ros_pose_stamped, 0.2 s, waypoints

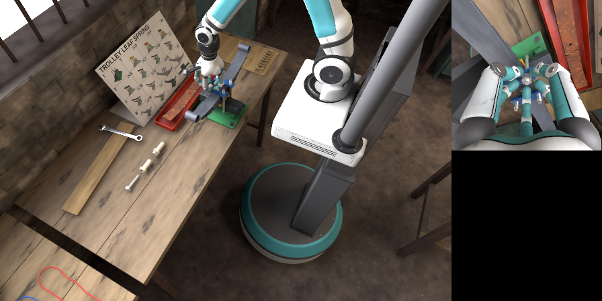R 484 36 1020, 0 0 -100, 12 -99 0, 30, tips 0 -23 146, 21 -7 146, 13 18 146, -14 18 146, -22 -7 146. Base. Camera 34 795 1923, 24 -47 -85, -89 -45 0
pose: {position: {x: 0.4837, y: 0.0355, z: 1.0196}, orientation: {x: 0.998, y: 0.058, z: 0.001, w: 0.000}}
gripper: {position: 0.0296}
thumb: {thumb_x: 0.0000, thumb_y: -0.0231, thumb_z: 0.1461}
index: {index_x: 0.0214, index_y: -0.0072, index_z: 0.1461}
middle: {middle_x: 0.0130, middle_y: 0.0184, middle_z: 0.1461}
ring: {ring_x: -0.0137, ring_y: 0.0182, ring_z: 0.1462}
little: {little_x: -0.0217, little_y: -0.0072, little_z: 0.1465}
base: {forward: 0.0000, left: 0.0000, turn_left: 0.000}

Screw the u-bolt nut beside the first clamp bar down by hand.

pose: {position: {x: 0.4839, y: 0.0354, z: 1.0198}, orientation: {x: 0.960, y: 0.281, z: 0.000, w: 0.001}}
gripper: {position: 0.0298}
thumb: {thumb_x: 0.0000, thumb_y: -0.0232, thumb_z: 0.1461}
index: {index_x: 0.0209, index_y: -0.0070, index_z: 0.1461}
middle: {middle_x: 0.0131, middle_y: 0.0185, middle_z: 0.1461}
ring: {ring_x: -0.0135, ring_y: 0.0179, ring_z: 0.1463}
little: {little_x: -0.0226, little_y: -0.0079, little_z: 0.1465}
base: {forward: 0.0000, left: -0.0001, turn_left: 0.000}
